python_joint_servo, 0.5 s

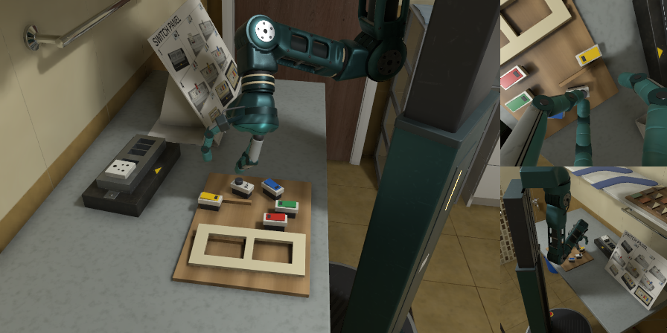R joints -56 -14 124 38 -98 89, 172 247 95, 17 17 -97, 88 -48 7, 36, tips 0 -9 152, 53 30 153, -8 4 153. Torso joints 796. Base. Camera -264 747 572, 51 -63 -59, -77 -64 2
arm.servo_j([-0.985, -0.250, 2.158, 0.657, -1.711, 1.555])
arm.gripper.move(0.036)
arm.move_thumb(0.000, -0.009, 0.152)
arm.move_index(0.053, 0.030, 0.153)
arm.move_middle(-0.008, 0.004, 0.153)
torso.move(0.796)
base.move(0.000, 0.000, 0.000)

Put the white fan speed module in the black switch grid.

arm.servo_j([-1.007, -0.254, 2.123, 0.659, -1.609, 1.994])
arm.move_thumb(0.000, -0.008, 0.152)
arm.move_middle(-0.007, 0.004, 0.152)
